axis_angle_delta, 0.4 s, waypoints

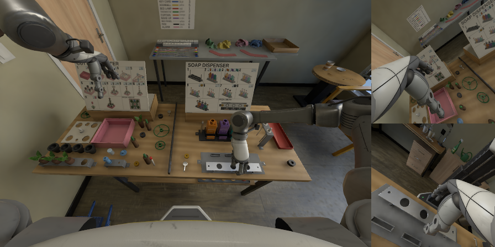R 382 -258 78, 0 -1 -100, -100 2 0, 80, tips 11 3 134, 26 101 136, 7 98 135, -11 43 71. L 538 285 425, 0 0 -100, -100 0 0, 104, tips 9 10 133, 25 -112 135, 6 -113 135, -11 -113 131. Base. Head 0 50. Camera 133 0 687, 64 0 -77, 0 -100 0

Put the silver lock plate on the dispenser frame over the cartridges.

right position: 0.0 0.1 -1.2; rotation: 0.19 -0.87 0.46 0.3; gripper: 7.0; thumb: 0.1 0.7 0.0; index: 0.0 -0.6 0.0; middle: 0.0 -0.4 0.0; ring: 0.0 0.1 0.0
left position: 0.0 0.0 0.0; rotation: 0.16 -0.99 -0.03 0.1
base: 0.0 0.1 0.0
head: 0.1 0.0
